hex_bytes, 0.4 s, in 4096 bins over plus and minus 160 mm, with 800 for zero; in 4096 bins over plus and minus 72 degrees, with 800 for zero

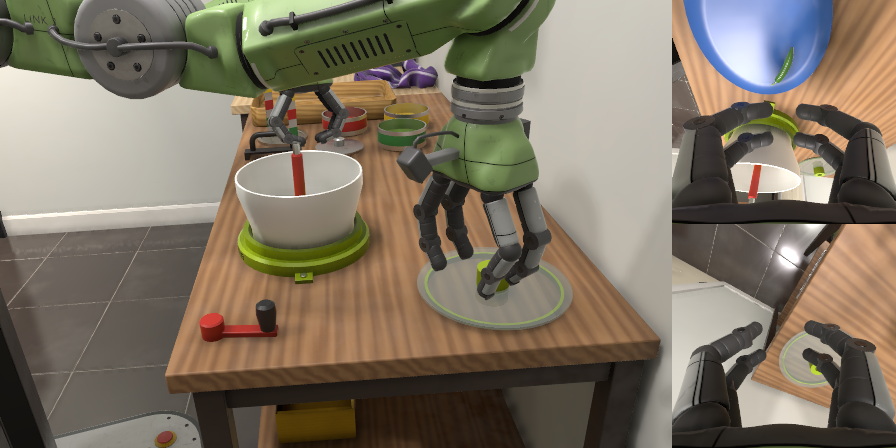R 120 292 491, 0 100 1, -56 -1 83, 46, tips 18 -31 147, 18 31 147, -18 31 146, -18 -31 146. L -58 314 942, 7 96 -26, 97 0 26, 22, tips 18 19 130, 18 -19 131, -18 -19 131, -18 19 131. Base. Camera 410, -2 44 90, 100 5 0

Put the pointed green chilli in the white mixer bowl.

7FD8047FF800800800A2B80080080080080080080080080080080080093A801972837784993D37800800800800800800800800800800800800800800800
